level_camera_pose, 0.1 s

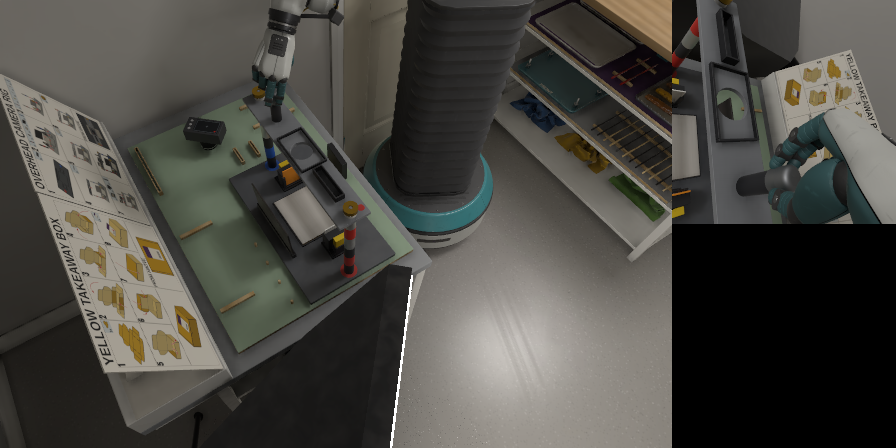R -138 793 818, -22 97 -2, -13 -5 -99, 15, tips 12 31 124, 23 60 125, 5 62 125, -10 43 56, -22 42 51. Base. Camera 1948, -1 85 53, 100 1 0
R466698455478597498487495401015t500500500i500500500m500500500r500500500l500500500 B500500500

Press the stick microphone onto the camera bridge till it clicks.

R465704455479598501487498401000t510546474i496475488m500477488
